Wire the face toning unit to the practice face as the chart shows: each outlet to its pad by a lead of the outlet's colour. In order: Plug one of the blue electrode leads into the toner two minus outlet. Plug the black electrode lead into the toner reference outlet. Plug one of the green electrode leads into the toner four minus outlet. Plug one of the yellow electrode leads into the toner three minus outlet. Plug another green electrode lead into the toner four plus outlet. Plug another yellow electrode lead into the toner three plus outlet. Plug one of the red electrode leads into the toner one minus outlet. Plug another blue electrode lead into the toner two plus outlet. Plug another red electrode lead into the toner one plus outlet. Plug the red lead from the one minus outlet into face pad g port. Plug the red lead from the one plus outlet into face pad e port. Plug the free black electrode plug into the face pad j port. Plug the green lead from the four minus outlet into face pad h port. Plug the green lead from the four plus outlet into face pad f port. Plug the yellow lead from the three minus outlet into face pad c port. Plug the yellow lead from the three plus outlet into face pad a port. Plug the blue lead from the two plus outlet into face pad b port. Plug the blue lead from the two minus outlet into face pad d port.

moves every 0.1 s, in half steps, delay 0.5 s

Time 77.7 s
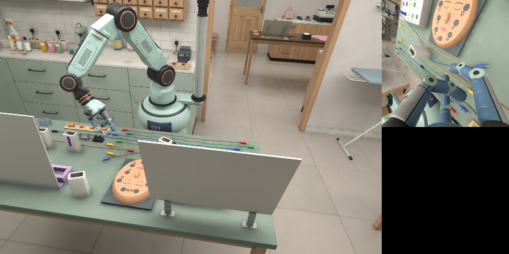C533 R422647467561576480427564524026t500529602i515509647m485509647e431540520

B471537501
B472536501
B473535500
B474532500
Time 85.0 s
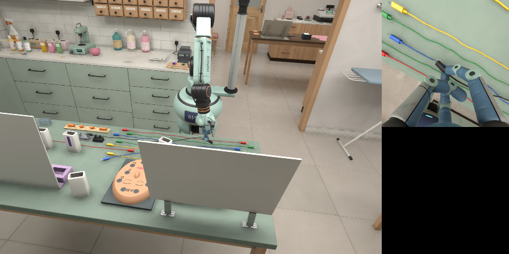C533 R534673490517598490403518515015t500529602i508504644m492504644e520538544

R509426418503494533500
R465436411503494533500
R432454413503494533500
R413468417501494535500
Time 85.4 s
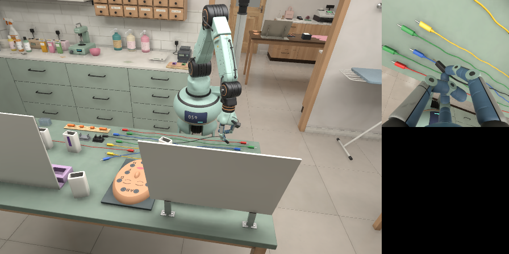C533 R554667485497600492401498511015t500529602i508504644m492504644e534539544

R406476420501494535500
R402486421503494535500
R400494420503494535500
R398506420503494535500
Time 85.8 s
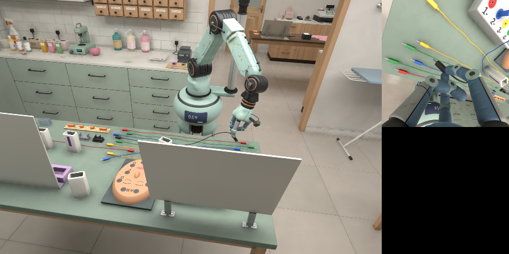C533 R558652469474596493404474506014t500529602i508504644m492504644e541545539

R399516424503492535500
R402532431501492535500
R408546438502494531500
R430550455501494525500
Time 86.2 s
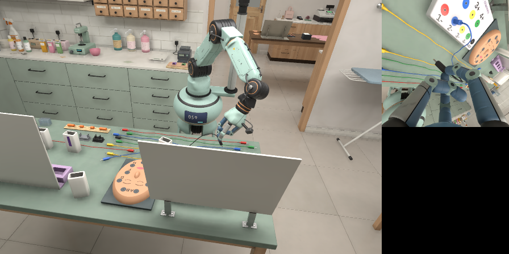C533 R538646452451587493413451501014t500529602i507504644m492504644e540554529

R451548472501496516500
R470538486500496508500
R481528494
R488520500
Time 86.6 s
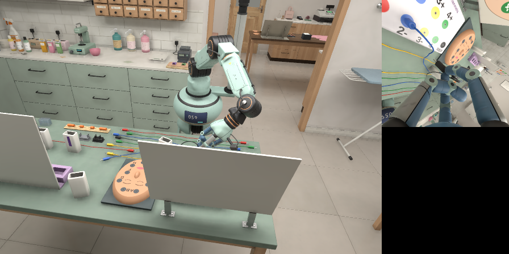C533 R517648435431572492428431496014t500528602i507503644m492504644e538569517

R494514501500500502500
hold
hold
hold
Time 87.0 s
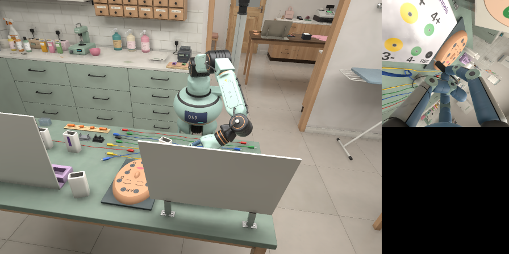C533 R506657428423563491438422494014t500529602i507503644m492504644e536581511

R501506504
R502510509
R496514509498500500500
R488516510
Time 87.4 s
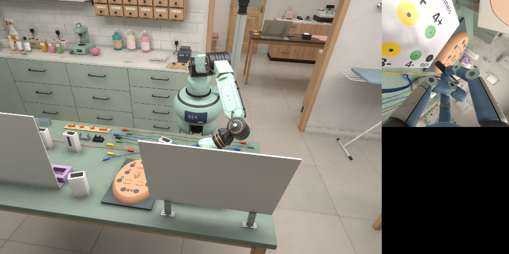C533 R504660428422562490438421493014t500529602i507503644m492504644e536583510

R484514507
R489512504
R493510503
R498506502
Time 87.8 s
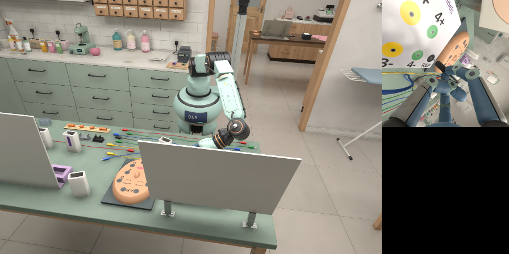C533 R504661429422562490438421494014t500528602i507503644m492504644e536582510

R502504498
R505504497
hold
hold
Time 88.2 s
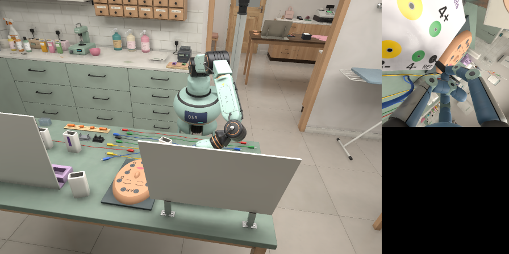C533 R502664430422562490438422494014t500529602i507503644m492504644e535582510

hold
R502508500
R504514501
R504520499
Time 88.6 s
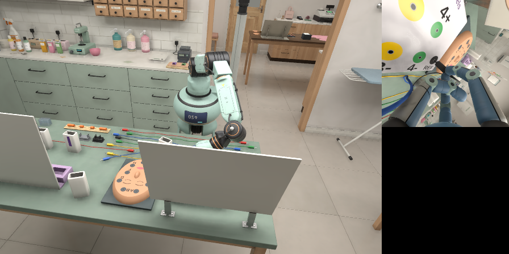C533 R502665430422562490438421494015t500528602i507505644m492505644e535582510

R506524499
R507524497
R507524497i491493495m508493495
R498522502
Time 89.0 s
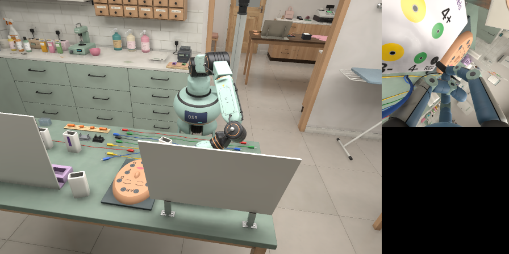C533 R502666430422562490438421494016t500529602i507506644m492506644e535583510

R489512504
R489500502t500500499i492492495m509491494
R492488498m508492495
R494490499i491495495m508495496
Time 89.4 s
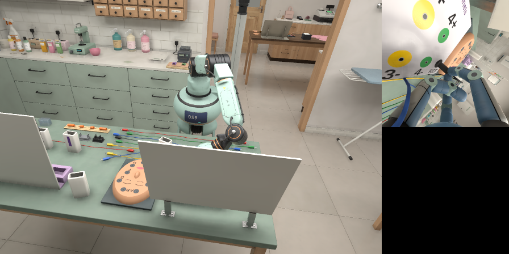C533 R504668430422561490439421495020t500529602i508510645m492511645e536585509

hold
R500498500i492500496m508500497
Rt500500501
Ri509505501m492505499
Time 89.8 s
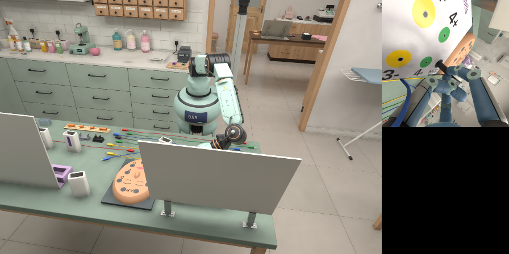C533 R503668430422562490439421494016t500529602i508506644m492506644e536585509

Ri509505499m491505499
Ri509505499m491505499
Ri508505501m493504501
Rt500500499i503502503m499502503
Ri500501504
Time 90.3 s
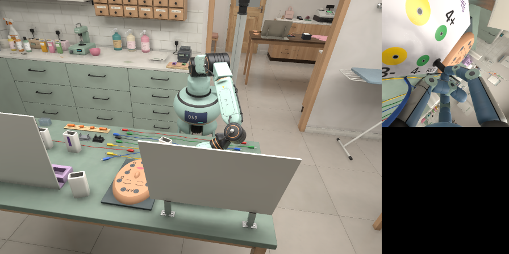C533 R502667430422562490438422494014t500529602i507503643m492503644e535584510

Ri497500503m503499503
hold
hold
Rt500500501m501500500
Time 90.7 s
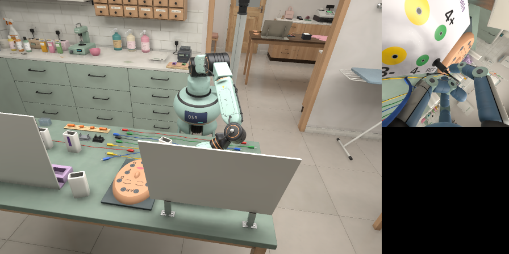C533 R502667430422562490438422494029t500528602i517509643m482509643e535584510

hold
hold
R517488506501500496500
R536476513502500492500
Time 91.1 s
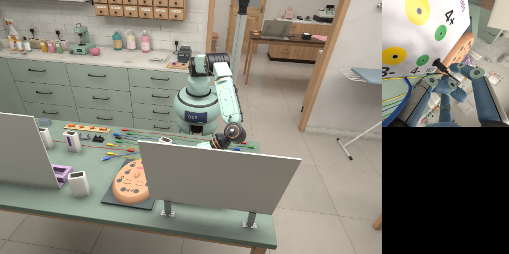C533 R502667430422562490438422494027t500529601i515509647m485509646e535584510

R555470530500502480500
R564472546499506465500
R566480558499506453500
R566490569501506447500
R562496576501508445500
R560502578501508445500
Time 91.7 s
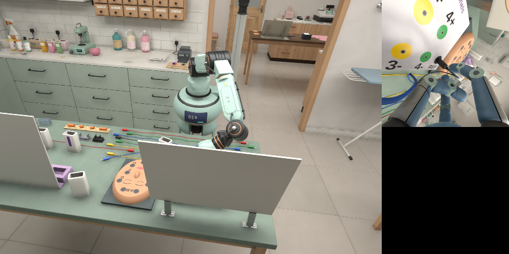C533 R506665431424564490436423494026t500529602i515509647m485509646e536581511

R557506579501506445500
R557508581503506444500
R555510581503508444500
R555512579501508445500
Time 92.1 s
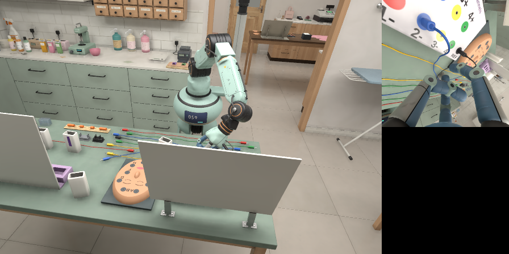C533 R521661443446584492416446497026t500529602i515509647m485509646e535563521

R555514579501506445500
R555518581501506443500
R552520576501506447500
R551522572500506449500
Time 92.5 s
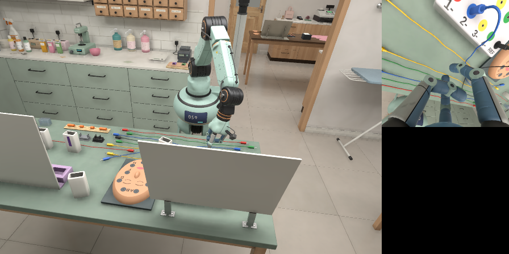C533 R535662460483598493402483501026t500529602i515509647m485509646e530548532

R551526570500506449500
R548530563500506451500
R539534547500506461500
R529532528499504475500
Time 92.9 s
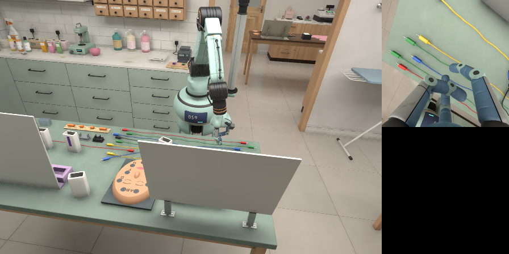C533 R548665478522597493403522506026t500529602i515509647m485509646e525541541

R519526516500502488500
R511520506501500494500
R507514504
R504508501
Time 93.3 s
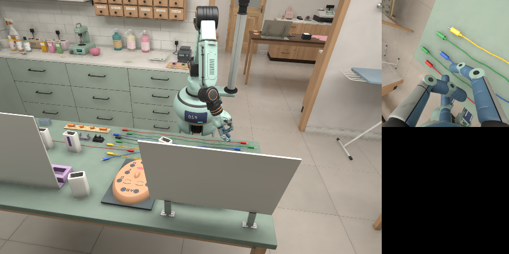C533 R560670493554584491417555510026t500529602i515509647m485509646e522541540

R502504500
R500502500
hold
hold
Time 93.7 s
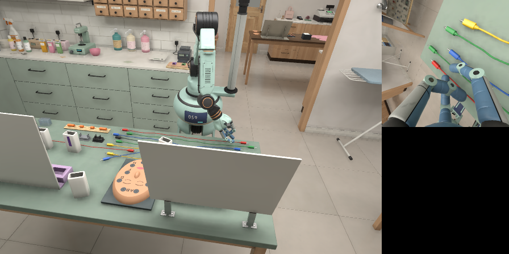C533 R565675497563577490424564512026t500529602i515509647m485509646e522546534

R498516500500498500500
R500530500
R507532497500498500500
R515528497
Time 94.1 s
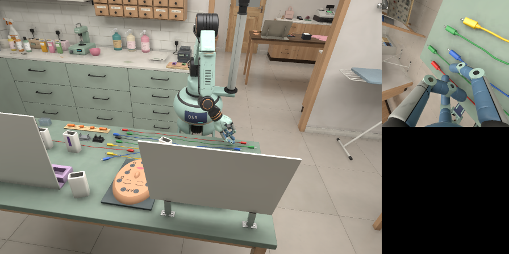C533 R566677497564577490424564512026t500529602i515509647m485509646e522547533

R525516497
R533506497
R538500495
R538500495
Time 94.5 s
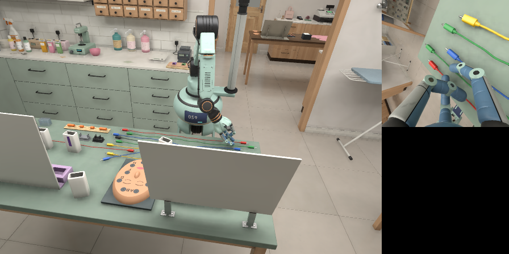C533 R566680497564577491424564511026t500529602i515509647m485509646e522549530

R536500495
R536500495
R538500495
R536502495
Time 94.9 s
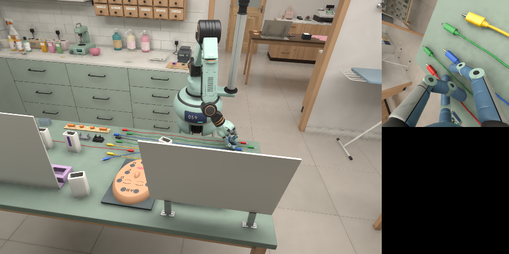C533 R571684496564577491424564511026t500529602i515509647m485509646e525553527

R525504497
R515506497
Rm499500501
Ri502502501m499501502
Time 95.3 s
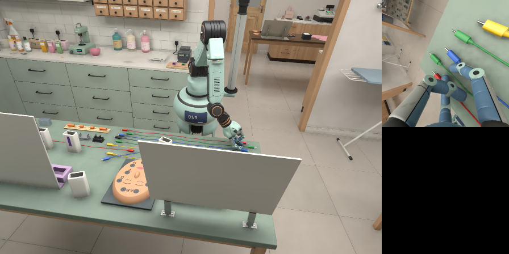C533 R579684495563577492424564511026t500529602i515509647m485509646e530553527

R502504500i504503502m498503503
Ri505505502m497504503
Ri506506503m496506503
Ri506507503m494508503
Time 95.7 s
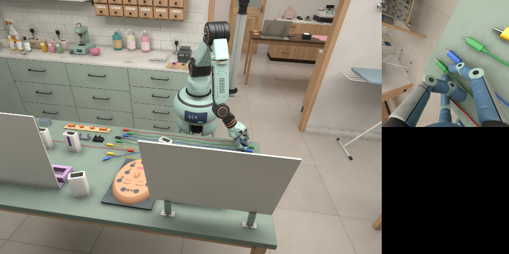C533 R584685494564577491424564511024t500528602i514508646m486508646e534554527

hold
hold
Ri484490491m518490488
Ri483490490m519489488
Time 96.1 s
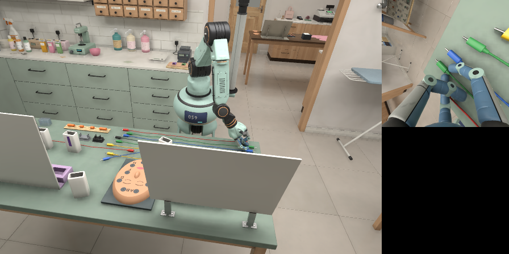C533 R585685494564577491424564511024t500529602i514507646m486507646e534554527

hold
Ri489497494m511496493
Ri489501495
hold
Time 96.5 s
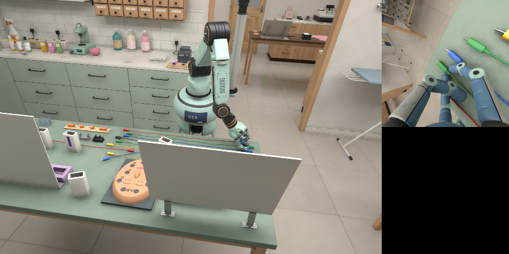C533 R585684494564577491424564511024t500529602i514508646m487508647e534554527

Rm512499494
hold
Rm512498493
hold
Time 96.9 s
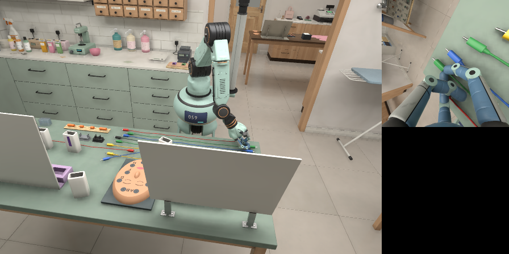C533 R585685494564577491424564511012t500529602i508500642m494500642e534555527

hold
R492478498500500502500
R483456494498498508500
R470444486498496518500
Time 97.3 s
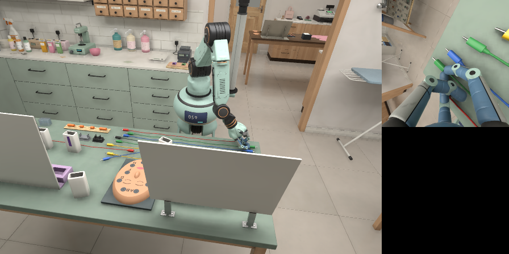C533 R585685494564577491424564511012t500529602i508501642m494501642e534555527

R462444474500496529500
R457448463501496537500
R454458456498494538500
R451464449498494540500
R448470443499494545500
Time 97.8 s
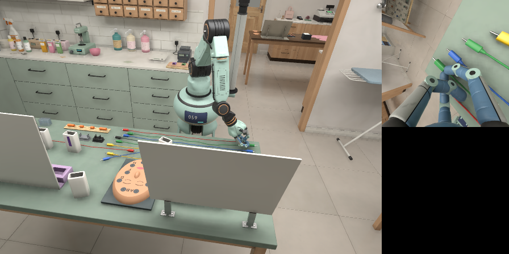C533 R583680494562578491422562510012t500528602i508501642m494501642e533551530

R444472435498492549500
R437472430497492553500
R434472425497494555500
R434476425497494555500
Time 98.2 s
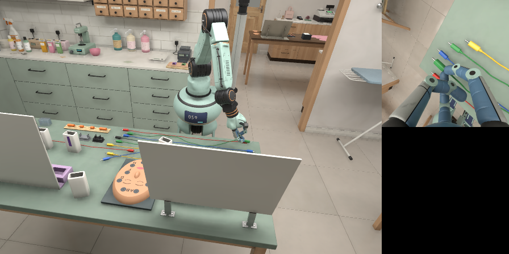C533 R573670487542590493410543506012t500529602i508501642m494501642e531542539

R434478425497492555500
R434480425499492555500
R434482425499492557500
R434486423497492556500
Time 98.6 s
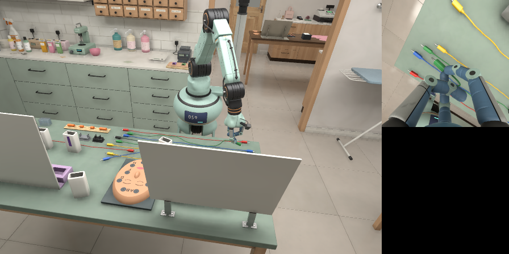C533 R560664473510599493401510500012t500529602i508501642m494501642e533543539

R436490426497492555500
R434492425497492555500
R435498428497492555500
R438506434498492551500
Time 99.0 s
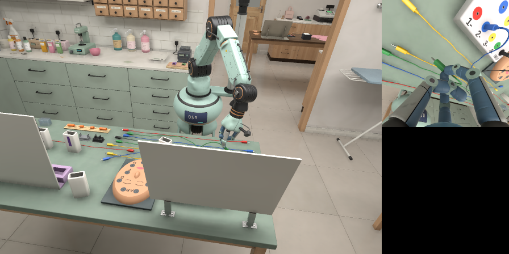C533 R545658458473596492404472495012t500529602i508501642m494501642e537551531

R447516448498492538500
R462522466497494524500
R475522481499498514500
R487518491
